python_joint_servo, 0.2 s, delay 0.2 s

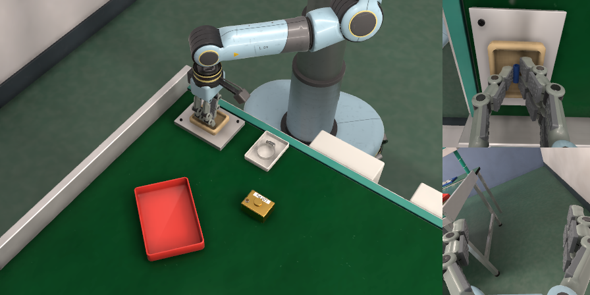R joints -2 43 43 -34 79 -104, 397 -490 154, 72 68 -10, 62 -71 -33, 104. L joints 2 15 88 15 -89 -46, 380 339 28, 0 0 -100, 71 70 0, 7. Torso joints 572. Camera 469 1239 1103, -8 -60 -80, -99 15 -1
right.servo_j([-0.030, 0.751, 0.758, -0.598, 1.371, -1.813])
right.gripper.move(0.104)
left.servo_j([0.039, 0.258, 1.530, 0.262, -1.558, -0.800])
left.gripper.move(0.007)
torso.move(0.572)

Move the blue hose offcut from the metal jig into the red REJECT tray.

right.servo_j([-0.033, 0.751, 0.761, -0.596, 1.369, -1.814])
left.servo_j([-0.018, 0.294, 1.671, 0.272, -1.551, -0.753])
